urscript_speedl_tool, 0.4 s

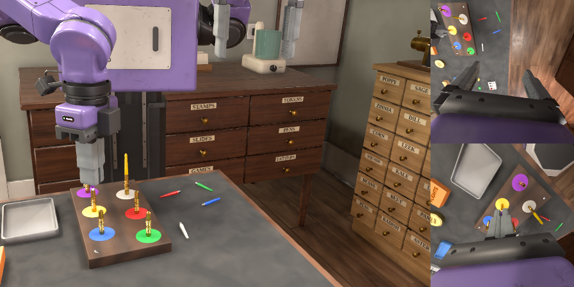R -182 295 604, 0 100 0, 31 0 95, 4. L 63 89 632, 0 100 0, 97 0 22, 94. Camera 1179, 2 36 93, 100 -5 0

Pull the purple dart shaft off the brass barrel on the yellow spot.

speedl(in_tool([0.000, 0.000, 0.000, 0.00, 0.00, -2.24]), a=5) # right
rq_move(255) # right
speedl(in_tool([0.000, 0.000, 0.000, 0.00, 0.00, 0.00]), a=5) # left
rq_move(0) # left
